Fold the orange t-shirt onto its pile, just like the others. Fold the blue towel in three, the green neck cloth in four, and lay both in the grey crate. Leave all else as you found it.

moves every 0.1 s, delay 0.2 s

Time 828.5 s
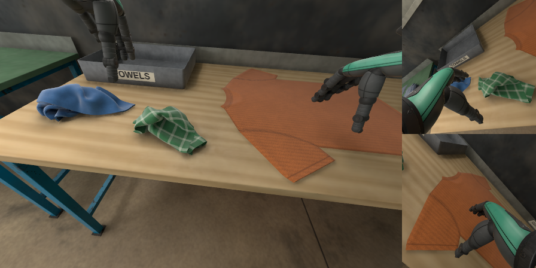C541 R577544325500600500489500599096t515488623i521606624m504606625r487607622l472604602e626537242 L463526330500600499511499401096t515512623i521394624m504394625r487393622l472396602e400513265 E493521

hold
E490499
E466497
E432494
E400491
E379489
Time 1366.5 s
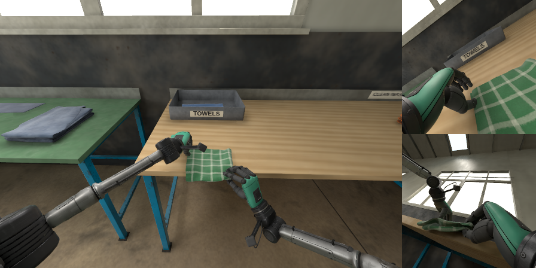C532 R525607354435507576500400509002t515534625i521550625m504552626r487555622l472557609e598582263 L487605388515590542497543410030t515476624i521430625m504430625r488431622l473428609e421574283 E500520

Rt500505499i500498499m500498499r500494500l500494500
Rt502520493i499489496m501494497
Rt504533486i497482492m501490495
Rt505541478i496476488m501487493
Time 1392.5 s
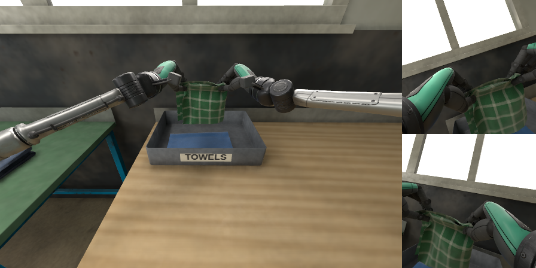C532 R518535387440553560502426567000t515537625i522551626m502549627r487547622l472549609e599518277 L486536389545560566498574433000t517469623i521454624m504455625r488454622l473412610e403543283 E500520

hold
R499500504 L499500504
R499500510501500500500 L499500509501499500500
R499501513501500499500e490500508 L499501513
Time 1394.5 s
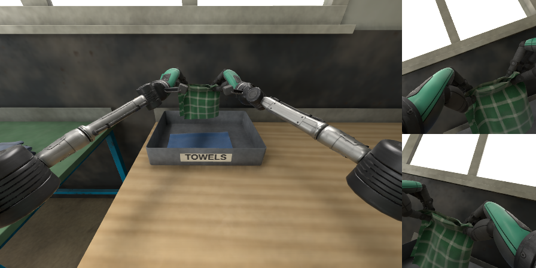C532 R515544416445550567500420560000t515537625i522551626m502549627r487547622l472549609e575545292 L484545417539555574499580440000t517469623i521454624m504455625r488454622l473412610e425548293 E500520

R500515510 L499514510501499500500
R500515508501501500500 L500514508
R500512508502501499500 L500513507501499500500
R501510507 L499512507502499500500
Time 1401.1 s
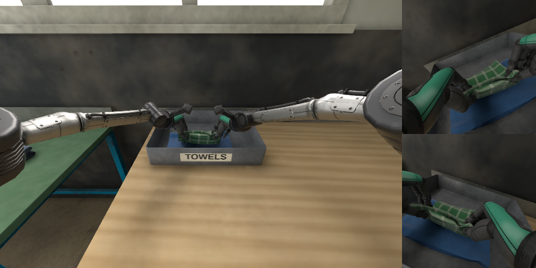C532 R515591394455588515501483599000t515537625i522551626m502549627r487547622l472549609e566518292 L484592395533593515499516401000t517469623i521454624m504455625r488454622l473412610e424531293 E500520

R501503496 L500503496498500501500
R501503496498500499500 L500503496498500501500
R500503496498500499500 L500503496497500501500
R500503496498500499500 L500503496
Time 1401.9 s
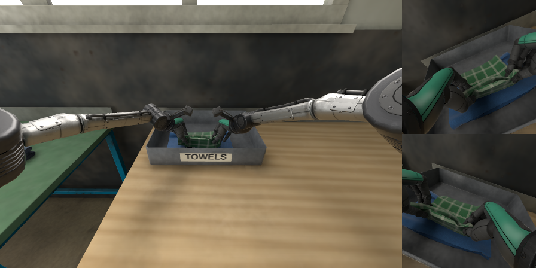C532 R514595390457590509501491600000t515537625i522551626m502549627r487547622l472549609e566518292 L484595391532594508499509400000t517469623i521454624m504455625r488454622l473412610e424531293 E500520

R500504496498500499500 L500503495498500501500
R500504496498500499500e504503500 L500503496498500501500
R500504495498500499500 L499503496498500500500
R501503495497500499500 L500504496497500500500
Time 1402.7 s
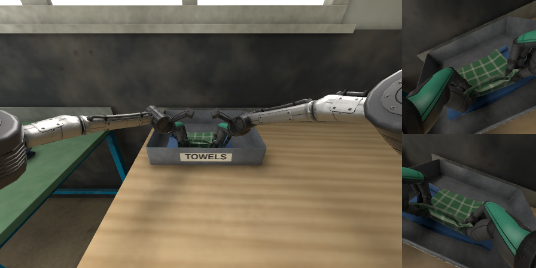C532 R515598387461592503501497600000t515537625i522551626m502549627r487547622l472549609e566518292 L484599388530595502499503400000t517469623i521454624m504455625r488454622l473412610e424532293 E500520

hold
Lt502468487
Rt504535483i497481491m503491494r500504500l499503500 Lt501473489i498513493m500504496r499496500l500501500
Rt502512494i499502500m501506499r499514502l497513502e504503500 Lt499490497i500495500m499489500r499485501l500503500
Rt500487499i499520500m501522500r498529502l499523501 Lt498510501i500475502m500470503r498473501l500508500
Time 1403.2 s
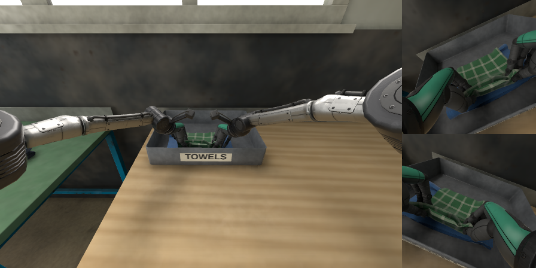C532 R514599386461592503501498600000t515537625i522551626m502549627r487547622l472549609e566518292 L484599387529596501499501400000t517469623i521454624m504455625r488453622l473412610e424532293 E500520

Rt500476500i500524499m501522499r500526499l501523500 Lt498517502i500472501m500471502r499472501l500504500
Rt500474501i499522498m502516498r501517498 Lt499519502i499477500m501481499r501484500
Rt500488500i500510499m501510499r502506498l502509499 Lt500509500i500489499r501494499l500500499
Rl501505499 Lt500503500i500497500l500502499
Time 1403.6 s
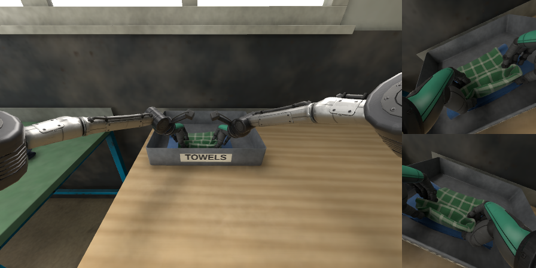C532 R515599386461592503501498600040t515518624i521575625m503573625r487577622l471575610e567519292 L484600387529596501499501400041t515481625i521426626m503424626r486423623l472418610e424532293 E500520

Lm500499500
hold
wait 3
Re504503500 L500499499
R500499500
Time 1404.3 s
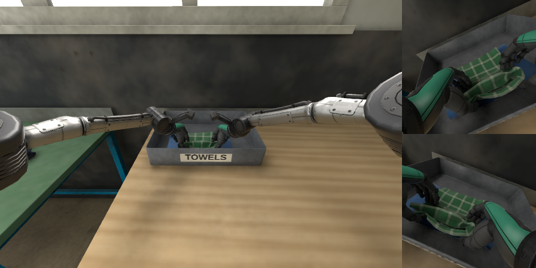C532 R515599386461592503501498600047t515515624i521578625m504578625r488578621l472580609e567519292 L484600387529596501499501400047t515484624i521423626m504422625r487422622l472420609e424532293 E500520

L500499500
L500499500
R500499499e505503500
L500499499
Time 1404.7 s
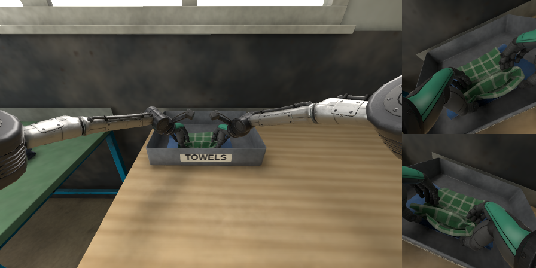C532 R514599386461592503501498600047t515515624i521578625m504578625r488578621l472580609e568520292 L484599387529596501499501400047t515484624i521423626m504422625r487422622l472420609e424532293 E500520

hold
L500498500
Re504504500
hold
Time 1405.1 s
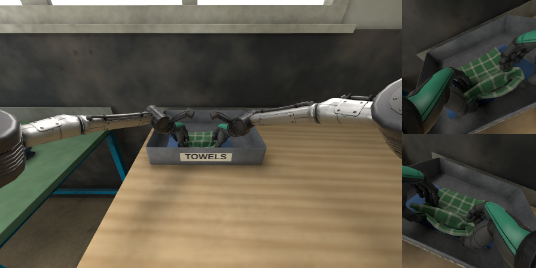C532 R515598386461592503501498600047t515515624i521578625m504578625r488578621l472580609e569520292 L484599387529596501499501400047t515484624i521423626m504422625r487422622l472420609e424531293 E500520

hold
R500499500e504504500 L500499499
Re505505500
hold
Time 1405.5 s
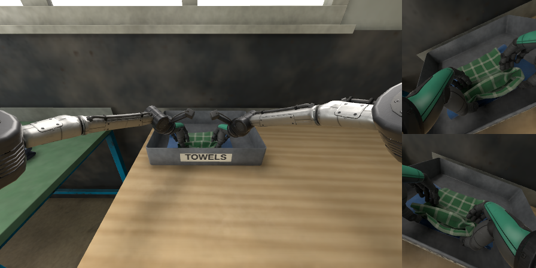C532 R514598386461592503501498600047t515515624i521578625m504578625r488578621l472580609e570521292 L484599387529596501499501400047t515484624i521423626m504422625r487422622l472420609e424532293 E500520

R500499499
hold
hold
hold
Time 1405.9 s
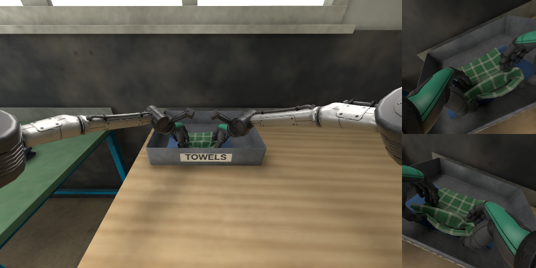C532 R514598386461592503501498600047t515515624i521578625m504578625r488578621l472580609e571523292 L484599387529596501499501400047t515484624i521423626m504422625r487422622l472420609e424531293 E500520

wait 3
R499500499
hold
hold
R500498500 L500499500
R501494500499500500500e505502499 L500495500
R502490500e508502498 L499490500
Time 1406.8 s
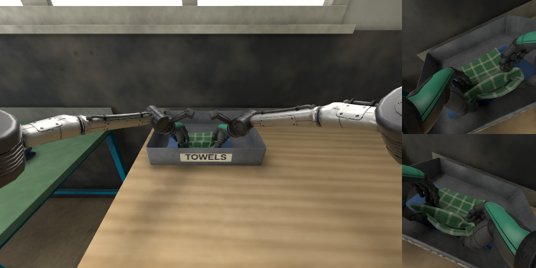C532 R514598386461592503501498600047t515515624i521578625m504578625r488578621l472580609e571522292 L484599387529596501499501400047t515484624i521423626m504422625r487422622l472420609e424531293 E500520

R503488500e508501498 L498487500
R502485500e508502499 L498485500
R502485501e508502498 L499485501501500500500
R501485503501500500500e504500499 L500484503502500500500
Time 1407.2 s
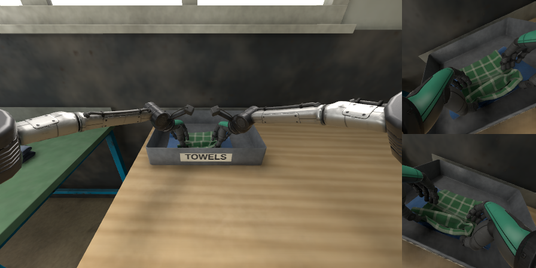C532 R515594386461592502501498600047t515515624i521578625m504578625r488578621l472580609e575523291 L483594387529596501499501400047t515484624i521423626m504422625r487422622l472420609e423529292 E500520

R500485506502500499500 L500486505
R500485507 L500486508502500500500
R500489507501500499500 L500490508
R500492507502500499500 L500491507502500500500
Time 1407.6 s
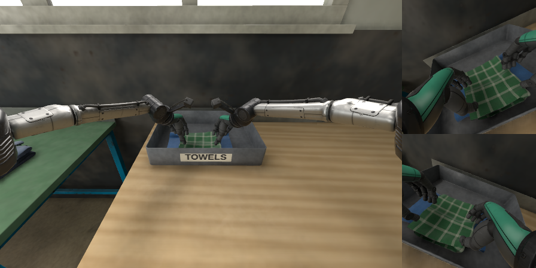C532 R516588388462592503501497600047t515515624i521578625m504578625r488578621l472580609e576523291 L483589389529596503499503400047t515484624i521423626m504422625r487422622l472420609e423528292 E500520

R500495505 L500495504
hold
hold
hold
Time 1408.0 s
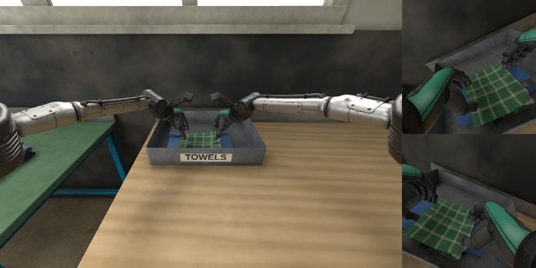C532 R516585391463593505501495600047t515515624i521578625m504578625r488578621l472580609e574523291 L483585392529595505499506400047t515484624i521423626m504422625r487422622l472420609e424528293 E500520

R503493500502500500500t500495500i500505500m500505500r500506500l500506500 L497493500501500500500t500505500i500494500m500495500r501494499l500495500
R507486501504500500500t500489500i500511500m500511500r500511500l501509500 L493486501503500500500t500511500i500489500m500489500r501489499l501491501e494489496
R511480501505500501500t500485500i500515500m500515500r500515500l501512498 L489480501505500500500t500515500i500485500m500485500r500485500l501489499e490486494
R513479501506500500500t500483500i500517500m500517500r500516500l501512496 L487479501506500500500t500517500i500484500m500483500r500486500l501489497
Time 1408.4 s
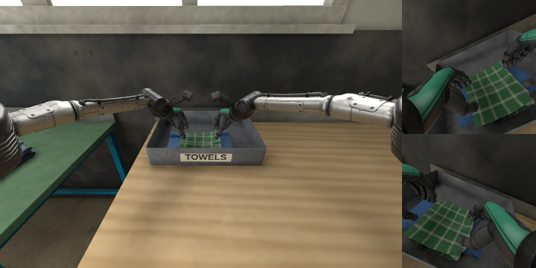C532 R517583391463593507501493600053t515513624i521581625m504581625r488582621l472584610e575522291 L482583392529595506499507400053t515487625i521419626m504419625r488419622l472417609e424527292 E500520

R514477502506500500500t500483499i500513500m500517500r500515500l500512494e515493492 L485478502506500500500t500517499i500484499m500483500r500483500l500488495
R516477502506500500500i500508500m500512500r500509500l499510495e516494492 L483477503506500500500t500512498i500489498m500488500l499489495
R519476502506500499500i500506499r500506500l499507496e515492492 L482476503506500501500r500493500l499493496
R519475502506501498500e513491491 L481475502506500501500
